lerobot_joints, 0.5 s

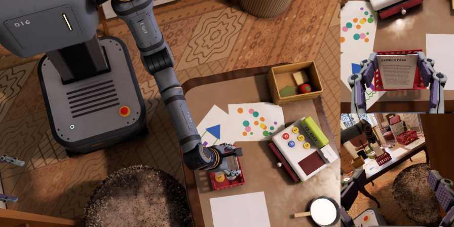R joints -22 39 84 139 -65 86, 404 -249 231, 50 86 -7, 78 -48 -40, 106. L joints 17 10 72 -27 -84 -98, 527 424 153, 8 60 -80, 99 -13 0, 69. Torso joints 540. Camera 694 146 1523, -27 9 -96, 30 95 0
{"right_j1.pos": -21.7, "right_j2.pos": 39.4, "right_j3.pos": 83.8, "right_j4.pos": 139.2, "right_j5.pos": -65.4, "right_j6.pos": 86.5, "right_grip.pos": 100, "left_j1.pos": 17.3, "left_j2.pos": 9.8, "left_j3.pos": 72.5, "left_j4.pos": -27.2, "left_j5.pos": -83.6, "left_j6.pos": -98.2, "left_grip.pos": 65, "t1.pos": 539.5}

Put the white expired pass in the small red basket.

{"right_j1.pos": -21.7, "right_j2.pos": 39.3, "right_j3.pos": 83.8, "right_j4.pos": 139.2, "right_j5.pos": -65.5, "right_j6.pos": 86.5, "right_grip.pos": 100, "left_j1.pos": 21.2, "left_j2.pos": 9.4, "left_j3.pos": 58.9, "left_j4.pos": -25.8, "left_j5.pos": -76.0, "left_j6.pos": -93.6, "left_grip.pos": 58, "t1.pos": 539.5}
